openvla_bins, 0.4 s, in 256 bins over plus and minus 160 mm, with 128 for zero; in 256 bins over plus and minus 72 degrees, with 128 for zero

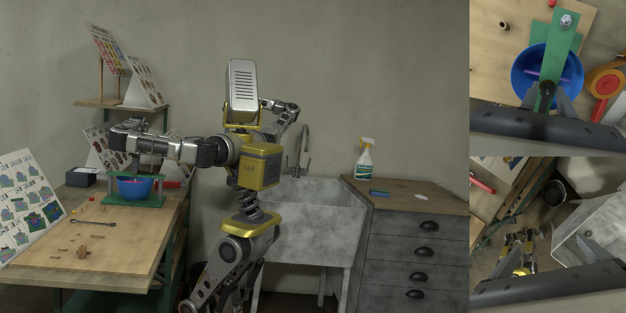R -7 -107 1934, -9 98 20, 56 -12 82, 110. L -439 58 1629, -9 98 20, -4 -20 98, 34. Base. Camera 580, 9 -98 -20

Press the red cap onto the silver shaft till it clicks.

128 128 128 128 128 128 255 126 109 123 128 128 128 79 128 128 128
